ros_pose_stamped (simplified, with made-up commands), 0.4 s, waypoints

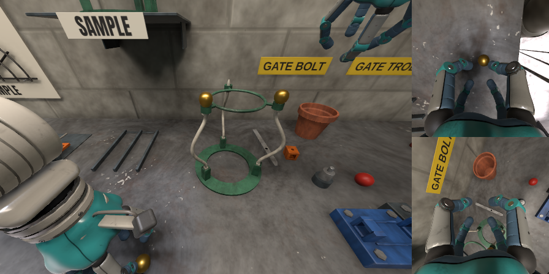R 477 -241 317, 55 -26 -79, -73 32 -61, 43, tips 0 -28 123, 28 0 123, 0 28 123, -28 0 123. L 223 135 50, -2 -20 -98, -75 -65 14, 41, tips 0 27 123, 27 0 123, 0 -27 123, -27 0 123. Base. Head 3 37. Camera 163 4 330, 80 4 -60, 5 -100 0
right_pose: {position: {x: 0.4770, y: -0.2407, z: 0.3167}, orientation: {x: -0.515, y: 0.794, z: -0.275, w: 0.168}}
right_gripper: {position: 0.0431}
right_thumb: {thumb_x: 0.0000, thumb_y: -0.0282, thumb_z: 0.1230}
right_index: {index_x: 0.0283, index_y: 0.0000, index_z: 0.1231}
right_middle: {middle_x: 0.0000, middle_y: 0.0284, middle_z: 0.1231}
right_ring: {ring_x: -0.0284, ring_y: 0.0000, ring_z: 0.1231}
left_pose: {position: {x: 0.2228, y: 0.1354, z: 0.0501}, orientation: {x: 0.907, y: -0.410, z: 0.033, w: 0.094}}
left_gripper: {position: 0.0405}
left_thumb: {thumb_x: 0.0000, thumb_y: 0.0270, thumb_z: 0.1232}
left_index: {index_x: 0.0265, index_y: 0.0000, index_z: 0.1229}
left_middle: {middle_x: 0.0000, middle_y: -0.0270, middle_z: 0.1228}
left_ring: {ring_x: -0.0267, ring_y: 0.0000, ring_z: 0.1231}
base: {forward: 0.0000, left: 0.0000, turn_left: 0.000}
head: {pan: 0.050, tilt: 0.648}

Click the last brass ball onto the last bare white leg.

right_pose: {position: {x: 0.4765, y: -0.2400, z: 0.3163}, orientation: {x: -0.518, y: 0.793, z: -0.274, w: 0.167}}
right_gripper: {position: 0.0423}
right_thumb: {thumb_x: 0.0000, thumb_y: -0.0279, thumb_z: 0.1232}
right_index: {index_x: 0.0280, index_y: 0.0000, index_z: 0.1231}
right_middle: {middle_x: 0.0000, middle_y: 0.0281, middle_z: 0.1234}
right_ring: {ring_x: -0.0281, ring_y: 0.0000, ring_z: 0.1233}
left_pose: {position: {x: 0.2153, y: 0.1230, z: 0.0343}, orientation: {x: 0.907, y: -0.410, z: 0.033, w: 0.093}}
left_gripper: {position: 0.0306}
left_thumb: {thumb_x: 0.0000, thumb_y: 0.0210, thumb_z: 0.1212}
left_index: {index_x: 0.0185, index_y: 0.0000, index_z: 0.1199}
left_middle: {middle_x: 0.0000, middle_y: -0.0190, middle_z: 0.1208}
left_ring: {ring_x: -0.0177, ring_y: 0.0000, ring_z: 0.1201}
base: {forward: 0.0003, left: 0.0000, turn_left: 0.000}
